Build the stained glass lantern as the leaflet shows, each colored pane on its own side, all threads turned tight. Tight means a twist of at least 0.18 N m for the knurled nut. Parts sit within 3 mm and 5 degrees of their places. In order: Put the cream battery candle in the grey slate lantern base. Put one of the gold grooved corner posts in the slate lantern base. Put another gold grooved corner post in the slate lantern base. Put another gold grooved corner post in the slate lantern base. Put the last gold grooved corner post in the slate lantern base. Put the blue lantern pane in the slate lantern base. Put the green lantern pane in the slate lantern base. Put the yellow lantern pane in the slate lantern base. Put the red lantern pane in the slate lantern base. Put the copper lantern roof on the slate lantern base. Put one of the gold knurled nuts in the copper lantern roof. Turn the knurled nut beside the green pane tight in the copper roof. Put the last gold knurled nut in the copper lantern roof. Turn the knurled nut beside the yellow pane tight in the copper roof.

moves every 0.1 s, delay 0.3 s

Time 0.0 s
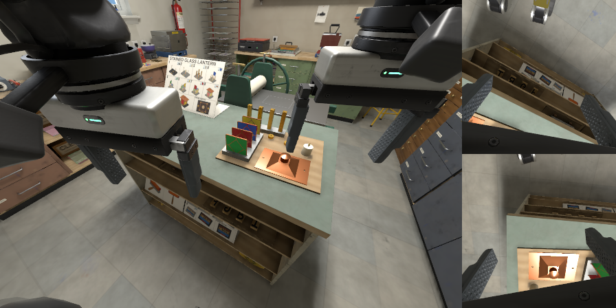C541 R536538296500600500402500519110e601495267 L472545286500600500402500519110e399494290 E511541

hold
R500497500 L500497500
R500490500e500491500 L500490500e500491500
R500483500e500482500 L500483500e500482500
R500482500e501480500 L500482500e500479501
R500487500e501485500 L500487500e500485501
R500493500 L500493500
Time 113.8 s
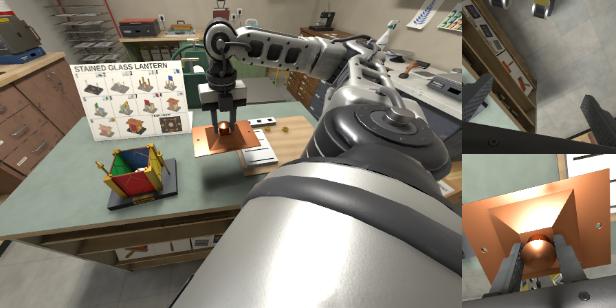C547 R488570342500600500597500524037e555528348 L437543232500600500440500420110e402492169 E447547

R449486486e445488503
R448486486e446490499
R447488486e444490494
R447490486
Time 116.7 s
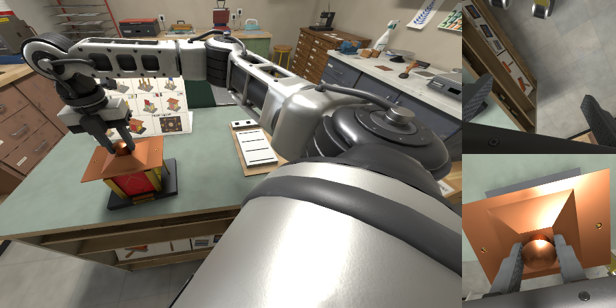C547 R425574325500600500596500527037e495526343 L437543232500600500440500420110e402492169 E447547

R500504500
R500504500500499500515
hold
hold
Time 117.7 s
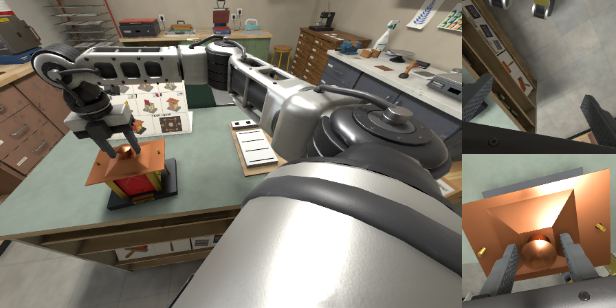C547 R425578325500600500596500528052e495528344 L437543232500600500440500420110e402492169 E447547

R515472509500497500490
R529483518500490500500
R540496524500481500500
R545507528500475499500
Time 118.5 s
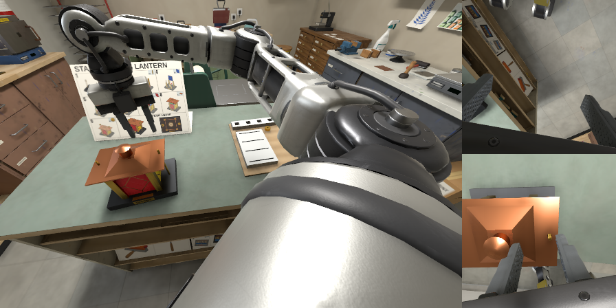C547 R442567335500600500586500551042e511524350 L437543232500600500440500420110e402492168 E447547

R543517527500466499500
R542516526500466500500
R542515525500466500500
R541515525500465500500
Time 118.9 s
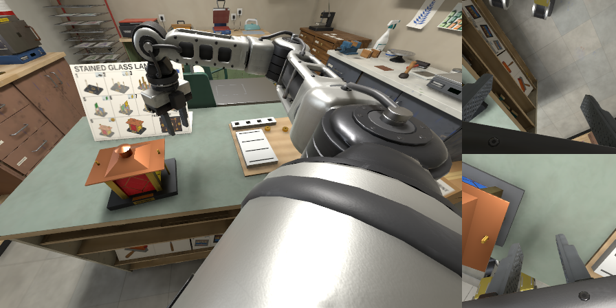C547 R461573347500600500554500584042e532529352 L437543232500600500440500420110e402492168 E447547

R540515525500465500500
R540516525500466499500
R541516525500466499500
R541515525500465500500
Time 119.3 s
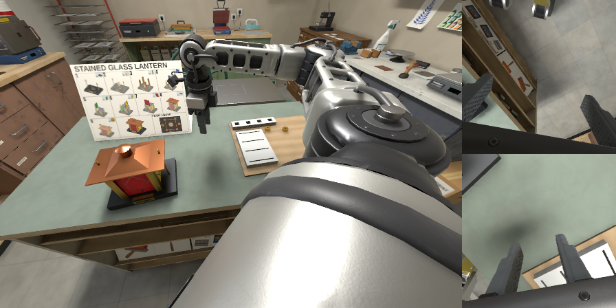C547 R479580358499600500507500600042e551531349 L437543232500600500440500420110e402492168 E447547

R542515526500465500500
R543516526500465500500
R544517527500466500500
R544517528500467500500
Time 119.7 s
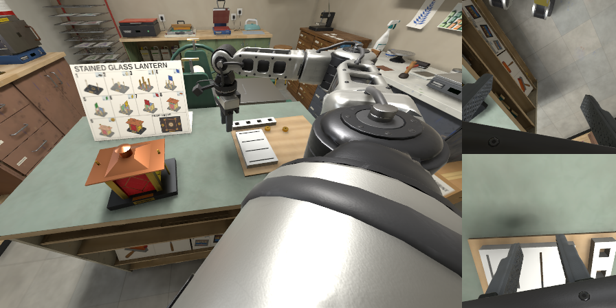C547 R496587369500600500458500591042e564531344 L437543232500600500440500420110e402492169 E447547

R544517528500468500500
R543516526500471500500
R542516525500474500500
R537514523501477500500
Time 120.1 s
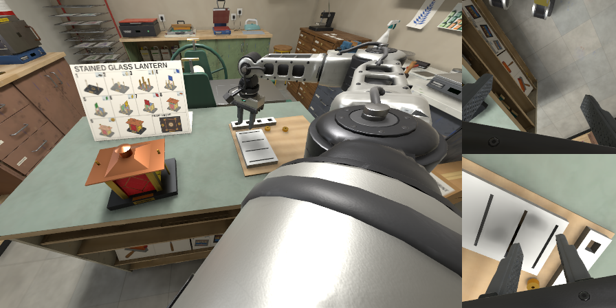C547 R515594381500600500419500559042e573530338 L437543232500600500440500420110e402492169 E447547

R531512519501481500500
R524509515500489499500
R518507511500496499500
R510503506
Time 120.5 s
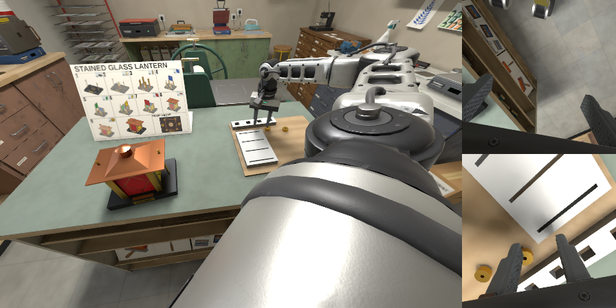C547 R533601392499600500403500524042e576529336 L437543232500600500440500420110e402492169 E447547

R504501502
hold
R499500500
hold
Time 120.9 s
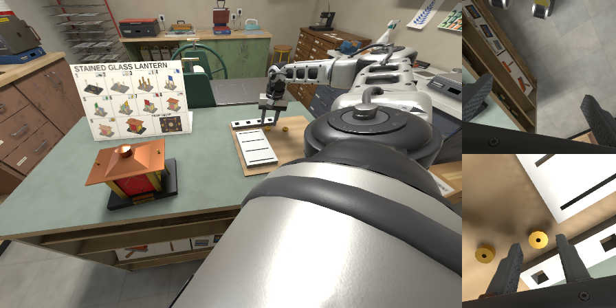C547 R541604396500600500401500514042e576529336 L437543232500600500440500420110e402492168 E447547

hold
R500506500
R500512501
R500514500
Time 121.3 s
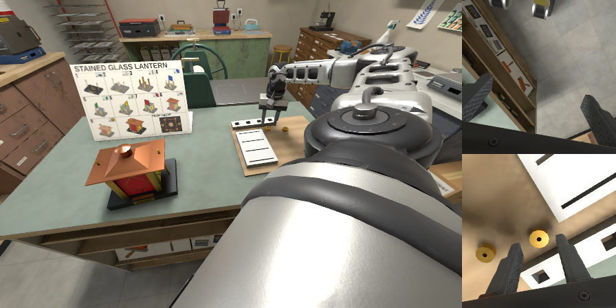C547 R541604397500600500401500514042e576529337 L437543232500600500440500420110e402492169 E447547

R500513500
R500511500
R500509500
R500505500
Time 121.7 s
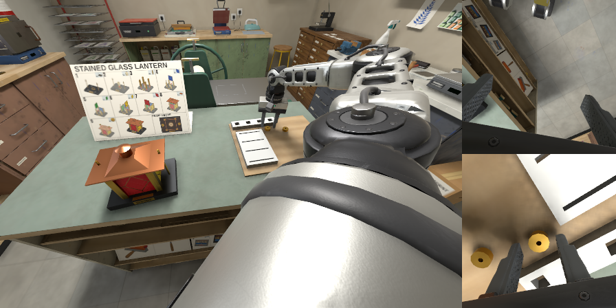C547 R541608397500600500401500514042e574530338 L437543232500600500440500420110e402492168 E447547

hold
hold
R500500500500500500460
R500500500500500500460
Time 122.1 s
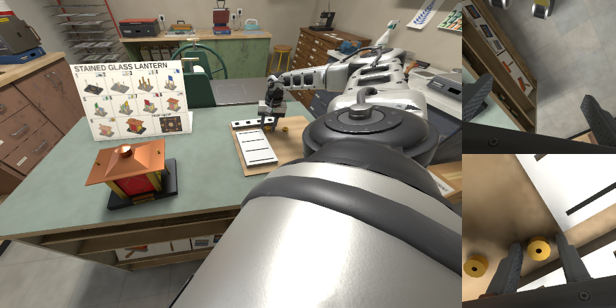C547 R541612397500600500401500514042e574530338 L437543232500600500440500420110e402492169 E447547

R500500500500500500469
hold
hold
hold
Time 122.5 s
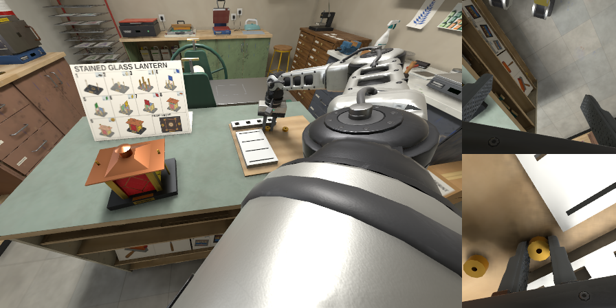C547 R541612397500600500401500514024e574530338 L437543232500600500440500420110e402492169 E447547

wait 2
R498489499
R496478498
R490470494500498500500
R481468489500496500500
R471468484500493500500
R463471479500490500500
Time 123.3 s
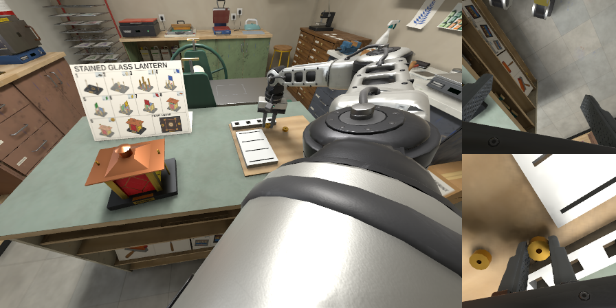C547 R538604395500600500401500513024e575529337 L437543232500600500440500420110e402492169 E447547

R457475476499488500500
R454480475499487500500
R453483474500486500500
R453485473500486500500
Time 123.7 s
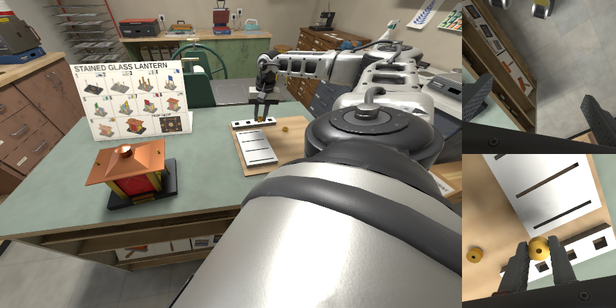C547 R526592388500600501400500502024e576528336 L437543232500600500440500420110e402492169 E447547

R453485473499485501500
R453486474499484501500
R454486474500484500500
R454486474500484500500e468502515
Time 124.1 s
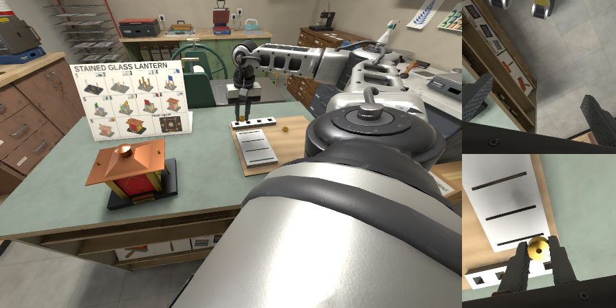C547 R506585377500600500402500481024e570530340 L437543232500600500440500420110e402492169 E447547

R455487475500484500500e465500514
R456487475500484500500e464500512
R457487475500484500500e462501510
R457486476499484501500e460500508
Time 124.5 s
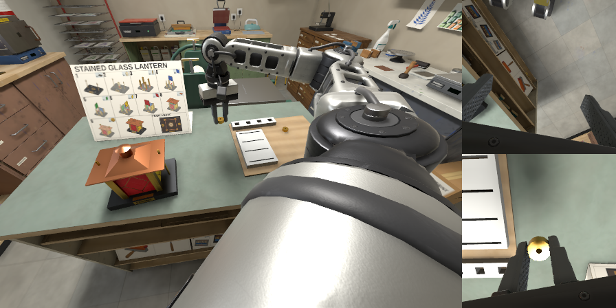C547 R486579366500600500409500458024e558532347 L437543232500600500440500420110e402492169 E447547

R457488476499484500500e458499506
R456487475500484500500e456496504
R456487475500484500500
R456486475500484500500
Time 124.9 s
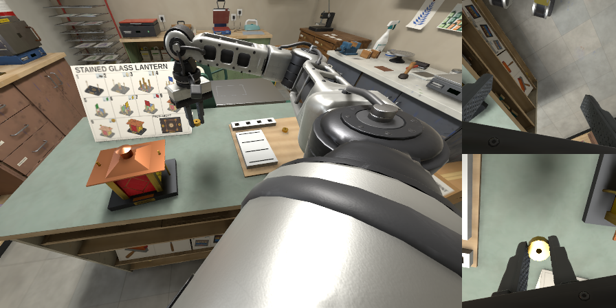C547 R468574355500600500422500438024e541533351 L437544232500600500440500420110e402492169 E447547

R455486474500484501500
R453486473500484501500e452488490
R453486473500485501500e452480486
R453487474500485500500
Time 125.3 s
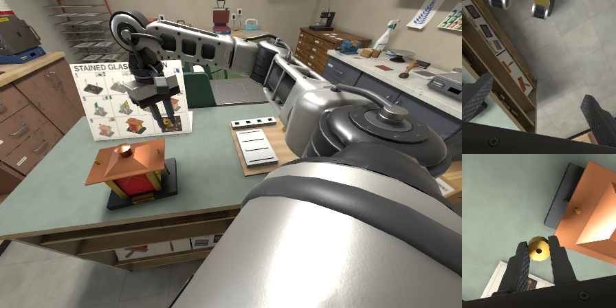C547 R449567344500600500439500421024e521530352 L437542232500600500440500420110e402492169 E447547

R453489473500485500500
R452493473500486501500
R454504474500488501500
R458514477500489501500
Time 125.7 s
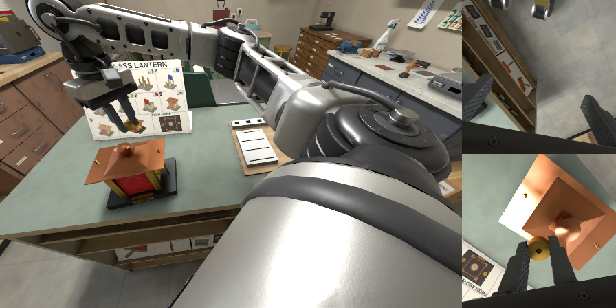C547 R429561333501600500458500409024e500523346 L437542232500600500440500420110e402492169 E447547

R469524482501490501500
R480530489501492501500
R490529495500495501500
R496523499
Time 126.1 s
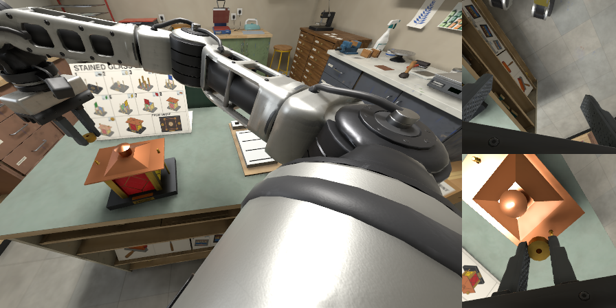C547 R410564322500600500476500403024e482522334 L437542232500600500440500420110e402492169 E447547

R499513500
hold
hold
hold
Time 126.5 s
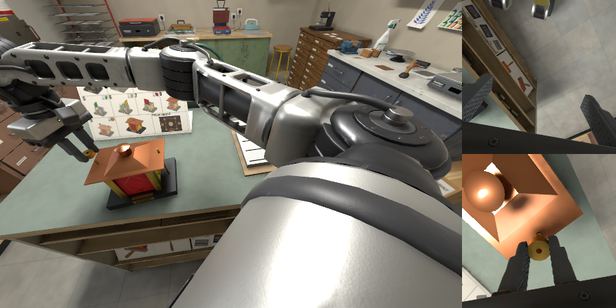C547 R406575320500600500482500402024e477527330 L437542232500600500440500420110e402492168 E447547

R501500500
R501502500
R501504500
R501505501
R500504501
R500504500
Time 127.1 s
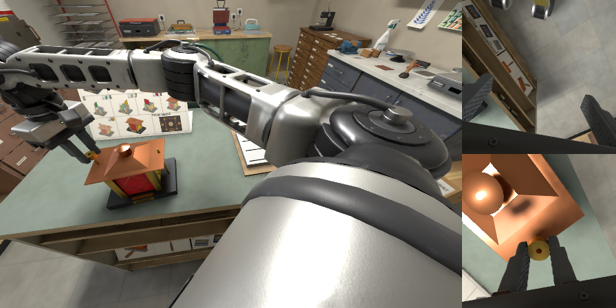C547 R406576320499600500481500402024e478528331 L437542232500600500440500420110e402492168 E447547

R500505499
R500505500
R500505500
R500504500
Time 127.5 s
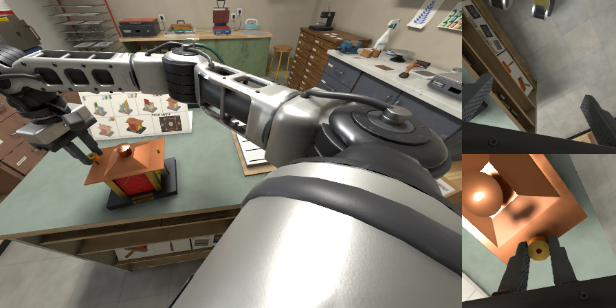C547 R406578320499600500482500402024e478529331 L437542232500600500440500420110e402492168 E447547

R500503500
hold
hold
R501500501500516499500
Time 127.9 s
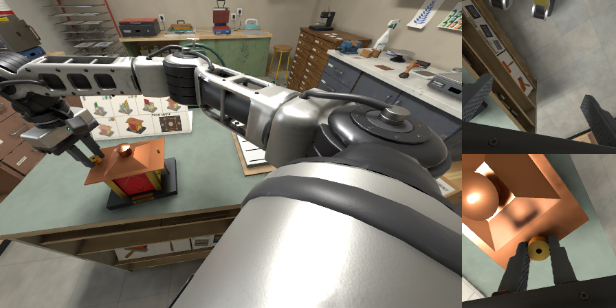C547 R406579320500600500481500402024e478530331 L437542232500600500440500420110e402492168 E447547

R501500501500534499500
R501500501500546500500
R501500501500553500500
R500500501500556500500
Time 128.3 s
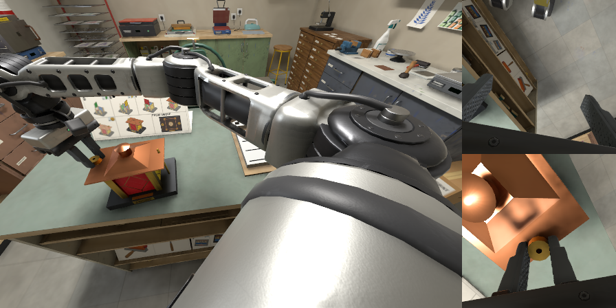C547 R406580320500600500473500404024e478530331 L437542232500600500440500420110e402492169 E447547

R500500501500557500500
R501500501500557500500
R501500501500556500500
R501500501500556500500
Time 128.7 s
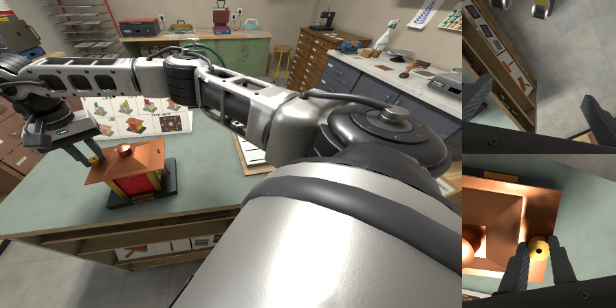C547 R406580320500600500415500447024e478530331 L437542232500600500440500420110e402492169 E447547

R501500501500557500500
R501500501500557500500
R501500501500557500500
R501500501500557500500
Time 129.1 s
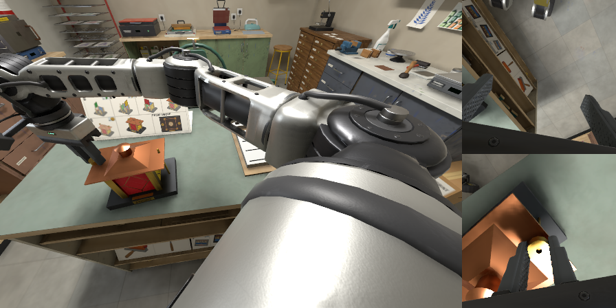C547 R406580320500600500404500527024e478531331 L437542232500600500440500420110e402492169 E447547

R501500501500557500500
R501500501500557500500
R501500501500556500500
R501500501500556500500
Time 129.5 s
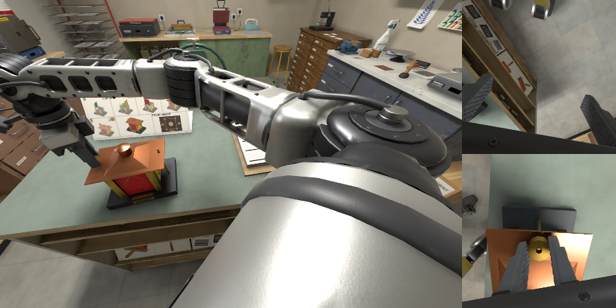C547 R406580320500600500455500589024e478531331 L437542232500600500440500420110e402492169 E447547

R501500501500557499500
R501500501500557499500
R501500501500557500500
R501500501500556500500e500505500
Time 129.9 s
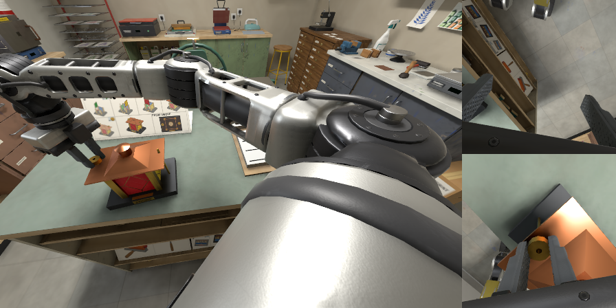C547 R406580320500600500536500593024e478532331 L437542232500600500440500420110e402492169 E447547

R501500501500556499500
R501500500500557500500
R501500500500557500500
R501500501500556499500
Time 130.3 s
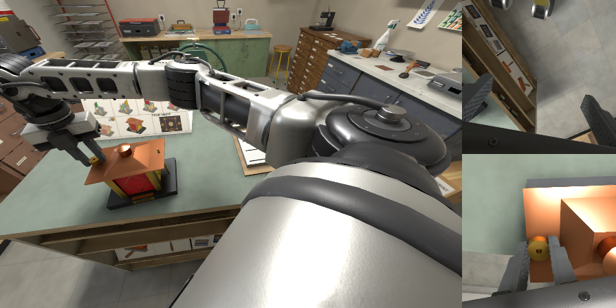C547 R406580320500600500593500536024e478533331 L437542232500600500440500420110e402492169 E447547

R501500501500554499500
R501500501500544500500
R501500501500531499511
R501500501500516499500
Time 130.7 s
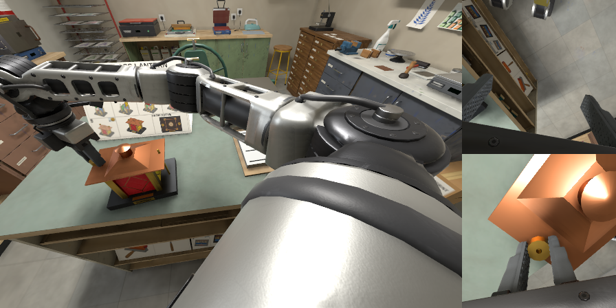C547 R406580320500600500585500447024e478535330 L437543232500600500440500420110e402492169 E447547

R500500500
R500500499500501500500
R500500499500499500500
R500501500500492500500
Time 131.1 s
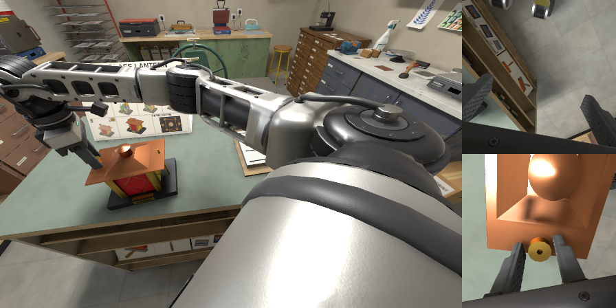C547 R407580320500600500559500419035e477535330 L437543232500600500440500420110e402492169 E447547

R500503500500483500500
R500502500500474500500
R500501500500465500500
R500500500500455500500
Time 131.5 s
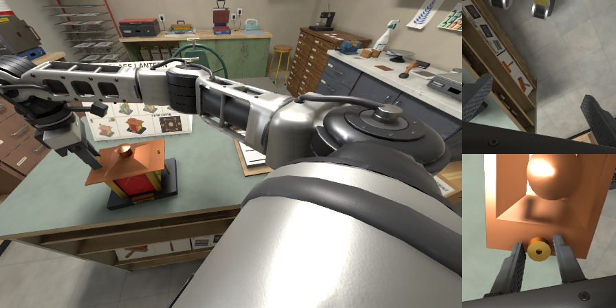C547 R406581320500600500564500423035e477535330 L437543232500600500440500420110e402492169 E447547

R500500500500449500500
R500499500499446500500
R500500500500445500500
R500500500500445500500
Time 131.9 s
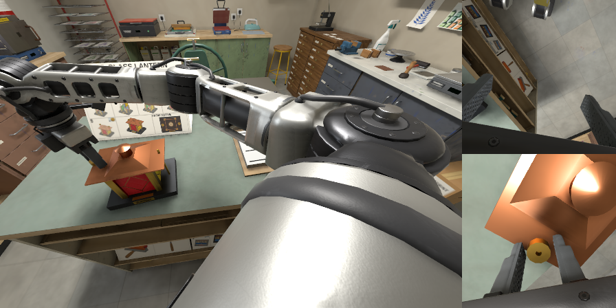C547 R407581320500600500595500470035e478534330 L437543232500600500440500420110e402492169 E447547

R500500500500445500500
R499500500500445500500
R500500500500444500500
R500500500499444500500
